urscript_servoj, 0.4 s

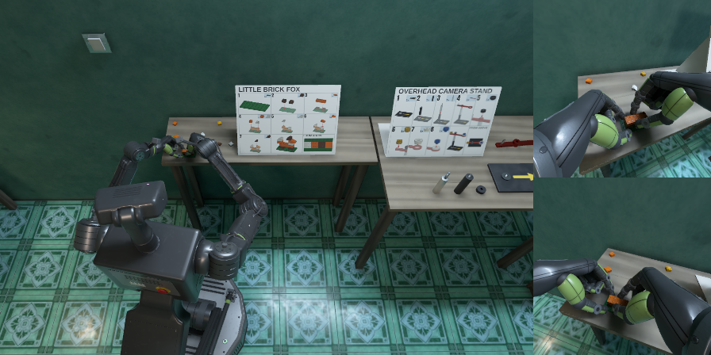R joints 58 8 -47 91 40 -75 56, 551 86 808, -6 49 -87, 98 18 3, 4, tips 17 34 124, 16 60 125, 7 45 64, -10 43 57, -21 41 52. L joints 33 23 -15 110 42 -79 53, 545 116 794, 10 -66 -75, -99 -15 0, 11, tips 15 -29 124, 15 -65 126, 7 -43 74, -10 -40 66, -21 -39 59. Torso joints 221. Base. Camera -354 -431 2108, 54 10 -84, 19 -98 0
servoj([1.0071, 0.1458, -0.8164, 1.5830, 0.6996, -1.3165, 0.9743]) # right
rq_move(246) # right
set_thumb([0.017, 0.034, 0.124]) # right
set_index([0.016, 0.060, 0.125]) # right
set_middle([0.007, 0.045, 0.064]) # right
set_ring([-0.010, 0.043, 0.057]) # right
set_little([-0.021, 0.041, 0.052]) # right
servoj([0.5756, 0.4022, -0.2614, 1.9205, 0.7271, -1.3821, 0.9227]) # left
rq_move(227) # left
set_thumb([0.015, -0.029, 0.124]) # left
set_index([0.015, -0.065, 0.126]) # left
set_middle([0.007, -0.043, 0.074]) # left
set_ring([-0.010, -0.040, 0.066]) # left
set_little([-0.021, -0.039, 0.059]) # left
set_torso([0.221])
set_base([0.000, 0.000, 0.0000])

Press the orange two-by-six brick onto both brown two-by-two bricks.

servoj([1.0047, 0.1445, -0.8185, 1.5867, 0.6964, -1.3202, 0.9786]) # right
rq_move(255) # right
set_thumb([0.018, 0.046, 0.120]) # right
set_index([0.018, 0.046, 0.121]) # right
set_middle([0.006, 0.045, 0.063]) # right
set_ring([-0.011, 0.043, 0.056]) # right
set_little([-0.021, 0.042, 0.050]) # right
servoj([0.5729, 0.4024, -0.2630, 1.9178, 0.7247, -1.3794, 0.9194]) # left
rq_move(225) # left
set_thumb([0.012, -0.028, 0.125]) # left
set_base([0.000, 0.000, 0.0001])
